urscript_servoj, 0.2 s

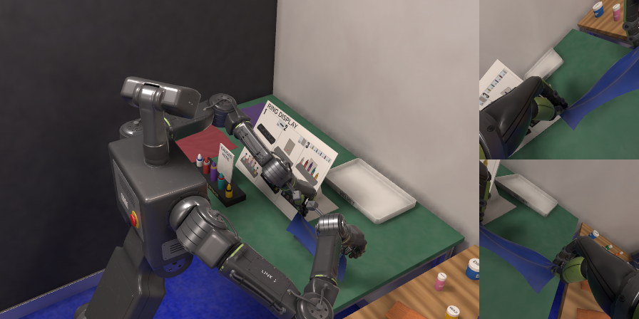R joints 47 56 -54 112 -133 64 -131, 503 -221 144, 0 14 -99, 100 9 2, 0, tips 18 38 124, 21 54 125, 5 52 122, -13 55 122, -27 57 109. L joints 87 15 -104 101 45 -76 93, 497 -18 144, 1 2 -100, -100 6 -1, 0, tips 11 -43 124, 24 -46 124, 4 -55 127, -12 -47 121, -27 -49 109. Torso joints 474. Base. Camera -348 -1101 1347, 39 70 -59, 88 -48 1
servoj([0.8141, 0.9831, -0.9467, 1.9595, -2.3293, 1.1109, -2.2908]) # right
rq_move(255) # right
set_thumb([0.018, 0.038, 0.124]) # right
set_index([0.021, 0.054, 0.125]) # right
set_middle([0.005, 0.052, 0.122]) # right
set_ring([-0.013, 0.055, 0.122]) # right
set_little([-0.027, 0.057, 0.109]) # right
servoj([1.5224, 0.2621, -1.8168, 1.7545, 0.7922, -1.3207, 1.6198]) # left
rq_move(255) # left
set_thumb([0.011, -0.043, 0.124]) # left
set_index([0.024, -0.046, 0.124]) # left
set_middle([0.004, -0.055, 0.127]) # left
set_ring([-0.012, -0.047, 0.121]) # left
set_little([-0.027, -0.049, 0.109]) # left
set_torso([0.474])
set_base([0.000, 0.000, 0.0000])

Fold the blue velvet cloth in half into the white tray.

servoj([0.8650, 1.0047, -0.9267, 1.9443, -2.2283, 1.1498, -2.3393]) # right
set_thumb([0.018, 0.045, 0.122]) # right
set_index([0.021, 0.049, 0.123]) # right
set_middle([0.005, 0.048, 0.120]) # right
servoj([1.5527, 0.2297, -1.7751, 1.7129, 0.8749, -1.3435, 1.5676]) # left
set_thumb([0.017, -0.067, 0.114]) # left
set_index([0.020, -0.037, 0.120]) # left
set_middle([0.005, -0.044, 0.122]) # left
set_base([0.000, 0.000, -0.0002])
